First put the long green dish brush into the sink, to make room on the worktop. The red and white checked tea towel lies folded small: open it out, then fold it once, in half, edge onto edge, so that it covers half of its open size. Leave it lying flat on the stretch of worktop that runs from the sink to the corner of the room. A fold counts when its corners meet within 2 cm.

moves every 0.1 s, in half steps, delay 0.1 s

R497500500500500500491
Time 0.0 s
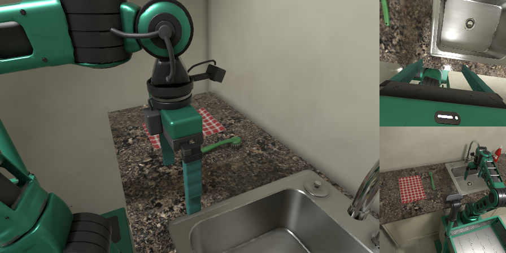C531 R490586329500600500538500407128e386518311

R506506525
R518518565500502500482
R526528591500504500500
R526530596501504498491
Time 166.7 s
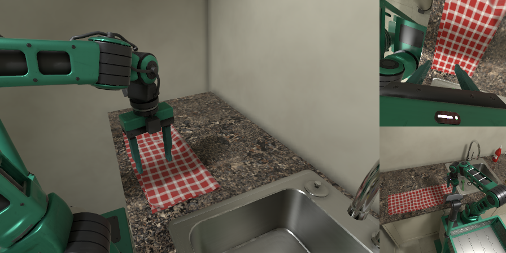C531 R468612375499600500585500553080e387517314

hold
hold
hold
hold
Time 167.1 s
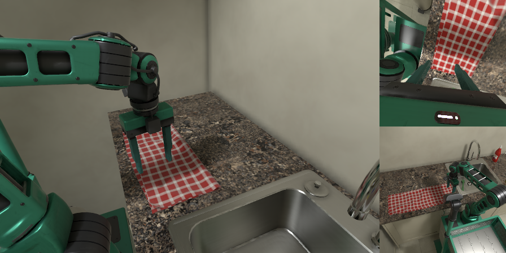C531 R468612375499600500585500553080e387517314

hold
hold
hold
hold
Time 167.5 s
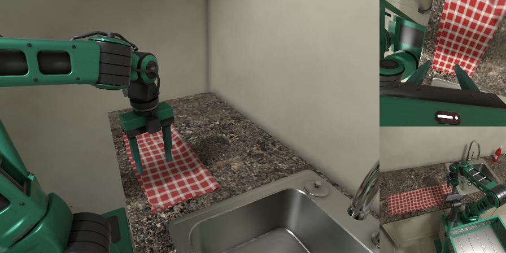C531 R468612375499600500585500553080e387517314

done
